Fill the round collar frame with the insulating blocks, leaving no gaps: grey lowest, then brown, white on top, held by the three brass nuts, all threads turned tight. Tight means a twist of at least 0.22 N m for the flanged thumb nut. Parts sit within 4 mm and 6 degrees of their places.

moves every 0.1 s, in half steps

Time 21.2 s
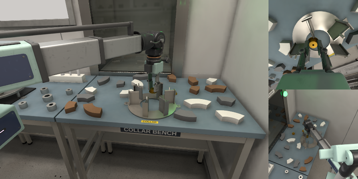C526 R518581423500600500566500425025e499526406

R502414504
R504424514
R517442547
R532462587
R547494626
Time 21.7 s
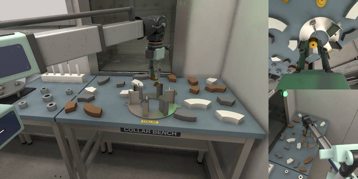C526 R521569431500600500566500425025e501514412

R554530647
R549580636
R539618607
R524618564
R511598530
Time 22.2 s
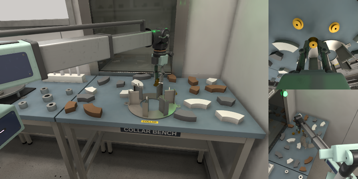C526 R529586453499600499566500425025e511526435

R502562510
R499534503
R500516500
hold
hold
hold
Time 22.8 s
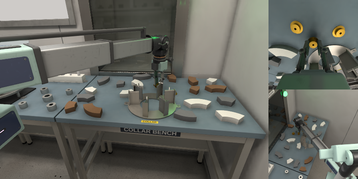C526 R529592453500600500566500425025e512534436

R500512500
R500524500
R500532500
R500530500
R500520500
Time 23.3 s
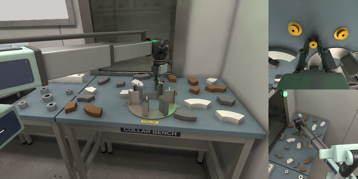C526 R529596453500600500566500425025e512537436

R500512500500500500519
hold
hold
hold
hold
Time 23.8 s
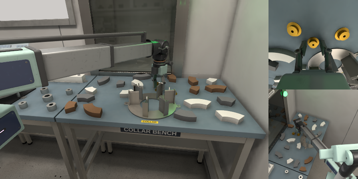C526 R529597453500600500566500425044e512538436

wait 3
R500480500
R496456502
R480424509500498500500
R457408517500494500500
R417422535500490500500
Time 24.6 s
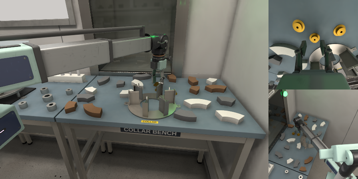C526 R527588455500600500567500425044e510530437

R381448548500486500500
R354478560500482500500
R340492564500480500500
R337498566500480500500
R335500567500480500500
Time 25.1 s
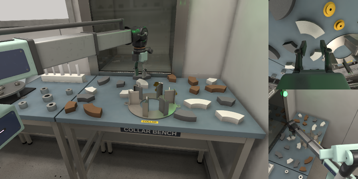C526 R500581466500600500575500434044e485525446

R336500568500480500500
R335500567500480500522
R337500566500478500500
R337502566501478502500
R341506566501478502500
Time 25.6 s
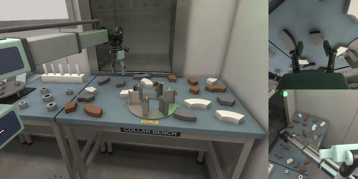C526 R468581479501600500583499445066e456525457

R348514563501480502500
R378526550500484500500
R412536534500488500500
R453536518
R480530509
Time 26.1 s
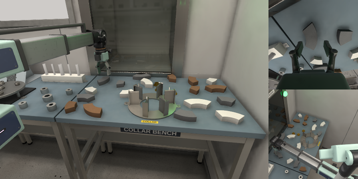C526 R445586488501600500589499454066e436529465

hold
R498510501
hold
hold
hold
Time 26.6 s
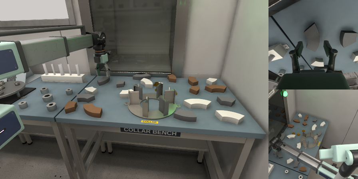C526 R444589489500600500589500454066e435531465

R500514500
R500530500
R500544500
R500548500
R500542500
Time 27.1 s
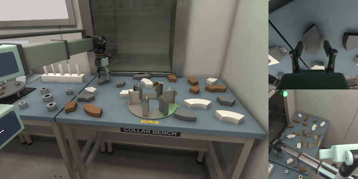C526 R444595489500600500589500454066e435536465

R500532500500500500467
R500518500
hold
hold
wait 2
R500498500
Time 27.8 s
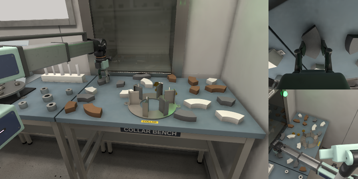C526 R444598489500600500589500454045e435539465

R500482500
R501456497500502500500
R508412488500508500500
R519378470500516500500
R539368439501534502500
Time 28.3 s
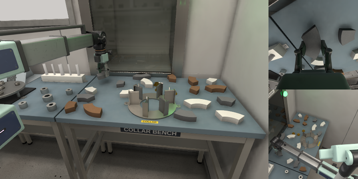C526 R446585486500600500587500450045e436530464

R559380406501554502500
R577418378500576500500
R588454363500592500500
R591482355500600500500
R594494351500606500500
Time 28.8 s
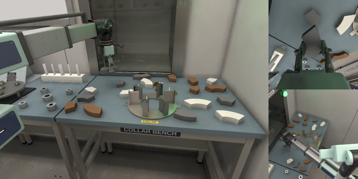C526 R461571462500600501548501412045e448516442

R594498351498608501500
R594500351497608499500
R594500351497610499500
R594500351497610499500
R594500351500610500500
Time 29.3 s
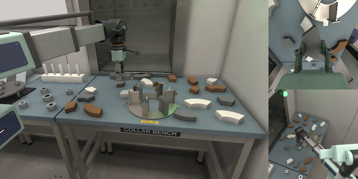C526 R479571433500600500475500403045e463516415

R594500351500610500500
R591500355500604500500
R586500363499596498500
R569504393497574499500
R547510424497550499500
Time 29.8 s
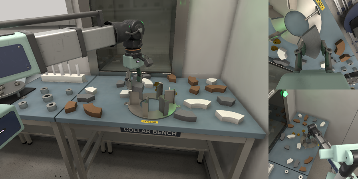C526 R496571406500600501422500438045e477516391

R526512460
R512514482500512500500
hold
hold
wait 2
R498510501500498500500
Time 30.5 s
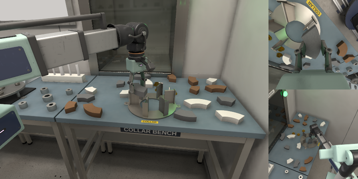C526 R498573402500600500417500445045e479518386

R498522501
R500536500
R500546500
R502560499
R500570500
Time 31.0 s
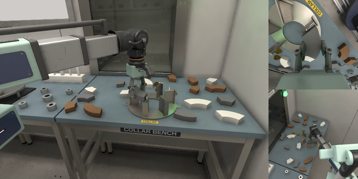C526 R498580402500600500417500444045e479523386

R501580502
R500582500
R500568500
R500552500
R500532500
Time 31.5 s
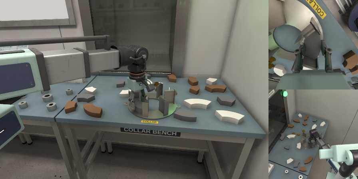C526 R498595402500600500417500444045e479536386

R501518502499500498521
hold
hold
hold
hold
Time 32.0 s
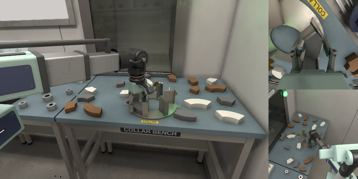C526 R498597403500600500417500444066e479538387

hold
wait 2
R499480498
R499456498
R500414500
R502382499
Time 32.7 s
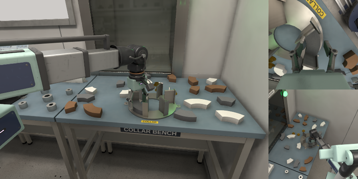C526 R498591402500600500417500444066e479533386

R508374499500498500500
R521388493500494500500
R555424482501486502500
R592458470501476502500
R626482459500460500500
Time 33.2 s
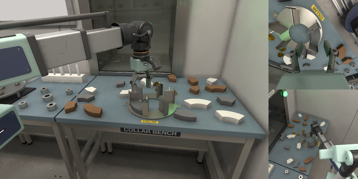C526 R505572400500600500421500439066e485516385

R647496452500446500500
R656506448500436500500
R658518447500434500500
R648548450499442498500
R632576457499454498500
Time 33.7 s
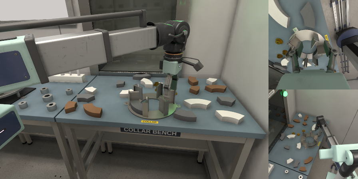C526 R535574390499600501450500413066e513518378

R597586468499470498500
R563578479499482498500
R530554489
R511534495
R502518499500498500500
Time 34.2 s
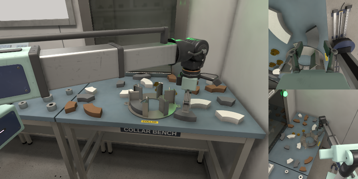C526 R548587386500600500463500407066e525529374

R500510500
hold
hold
hold
R500514500
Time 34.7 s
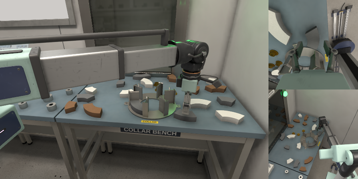C526 R548588386500600500464500407066e526531374

R500530500
R500544500
R500548500
R500542500
R500532500500500500467
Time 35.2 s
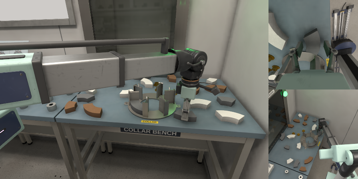C526 R548597386500600500464500407066e526537374

R500518500
hold
hold
R500498500
R500480500
R500452500500498500500
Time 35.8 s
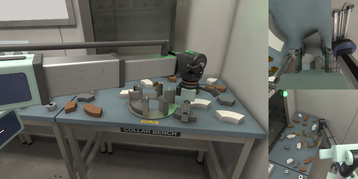C526 R548597386500600500464500407045e526538374

R499404503500492500500
R497368508500482500500
R493364518500452500500
R487384534500420500500
R480426553500388500500
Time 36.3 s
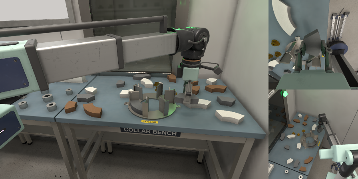C526 R547576388500600500483500401045e525520376

R473460569500368500500
R468486582500358500500
R465496590500352500500
R462500593500350500500
R462500593500350500500
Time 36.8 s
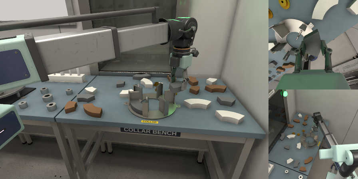C526 R541571404500600500570500429045e520515390

R462500593500350500500
R465500588500352500500
R469500579500358500500
R475502566500368500500
R481504546502396499500
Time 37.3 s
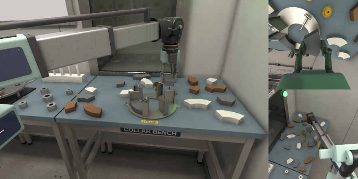C526 R535571420500600500598500519045e515515406

R487510530502428499500
R493512514502460499500
R498512505
R501508502
R500504500500498500500
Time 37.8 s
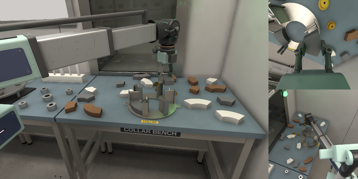C526 R533573424500600500587499550045e513517408

R500502500
hold
hold
R500512500498498501500
R500524500
R500536500
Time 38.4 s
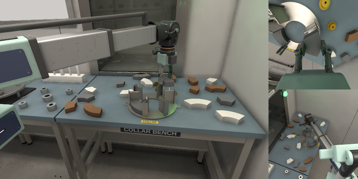C526 R533575424500600500586500551045e513518409

R500546500
R500558500
R500570500
R500580500
R499582498
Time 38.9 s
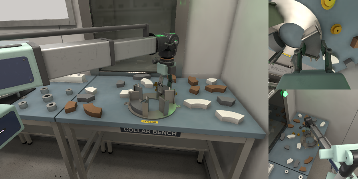C526 R533588424500600499586500551045e513529409

R500570500
R499552498
R500530500
R500516500500500500520
R500508500
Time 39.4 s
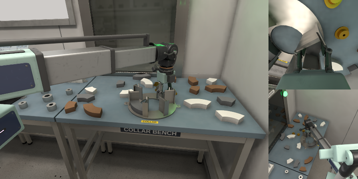C526 R533596424500600500586500551045e513538409

hold
hold
hold
hold
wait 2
R500478500502500499500
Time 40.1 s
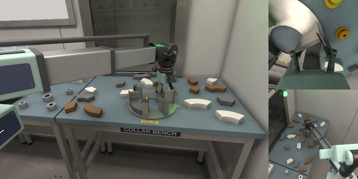C526 R533597424500600500586500551065e513538409

R500450500503500497500
R500406500
R499374503502498495500
R498370514502494495500
R489390533504488494500
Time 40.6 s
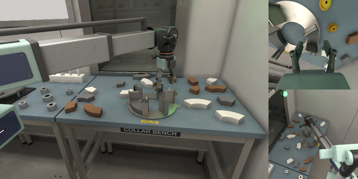C526 R533577425503600501585497552065e512523408

R475430572505474496500
R460464612503458497500
R448486645503440497500
R443496663505426496500
R439500669505418498500
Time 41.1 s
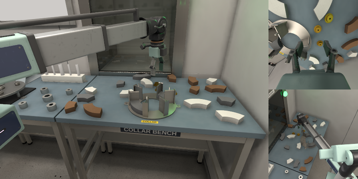C526 R524571449505600505562493578065e505515425

R438502672505416498491
R438504672505416498500
R438510672505418498500
R439536665508426499500
R445564651509438500500
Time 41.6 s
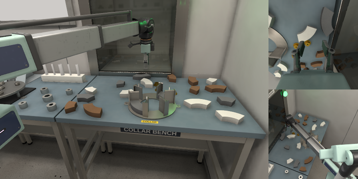C526 R512573482502599511512489599056e497516454

R457578620507456501500
R468574586504470500500
R482554549504484500500
R490536522
R499520507
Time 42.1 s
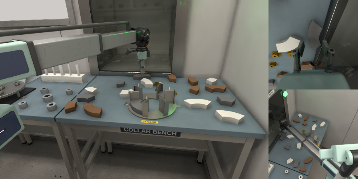C526 R507585497499599514495486599056e494528468

hold
R500502500
hold
hold
R499520503
R498540505
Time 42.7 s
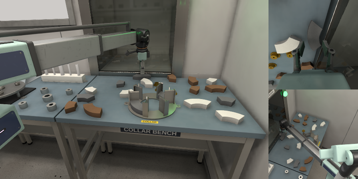C526 R507587497499599514495486599056e494529468

R497556508
R499556507
R499544507
R500532504497500499500
R499522503491500500500
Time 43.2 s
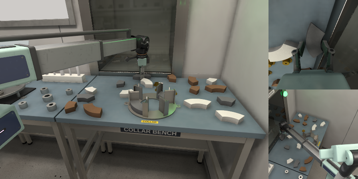C526 R507596498499599513495487599056e493538470

R500514500484500498500
R501510497479500498500
R501506497478500499477
R501504497482500499500
hold
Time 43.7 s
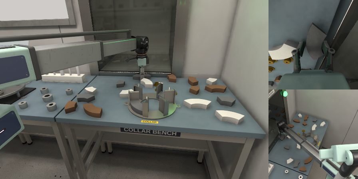C526 R507598498500600501495499600052e493539476

hold
hold
hold
R500498500
R500480500
R500462500
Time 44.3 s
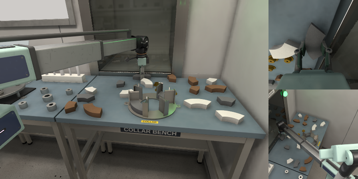C526 R507597498500600500495500600045e493539477

R500444500
R499438498500502500500
R501436493500514500500
R501434482500530500500
R504418463500560500500
